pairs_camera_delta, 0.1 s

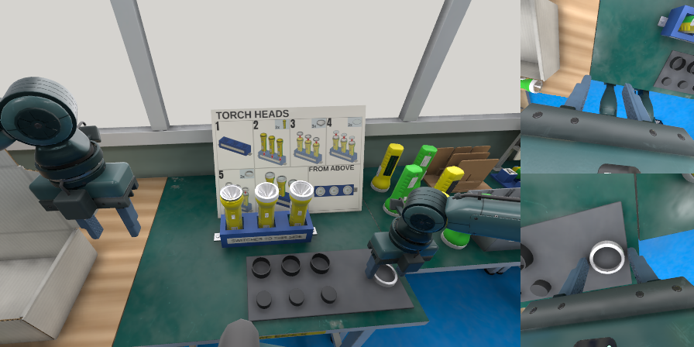R 285 221 552, 0 77 64, 100 -5 6, 64. L -240 92 402, 0 77 64, 100 -4 5, 52. Base. Head -4 40. Camera 550, 0 -77 -64

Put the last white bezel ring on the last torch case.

R: position x=+0 y=+2 z=+1 rotation rx=+0.1 ry=+0.0 rz=+0.1 | L: position x=+0 y=+0 z=+0 | base forward=+0 left=+0 turn_left=+0.0 | head pan=+0.1 tilt=+0.0
